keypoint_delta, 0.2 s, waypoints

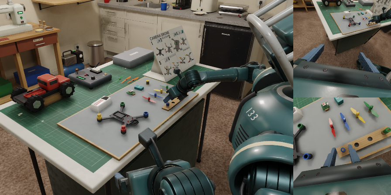R 119 605 1079, -41 77 48, 76 0 65, 38. L 1 405 394, -27 58 76, 94 1 33, 110. Base. Camera 674, 0 48 87, 100 -1 0

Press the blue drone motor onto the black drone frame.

R496514504499501500499501500 B500500500
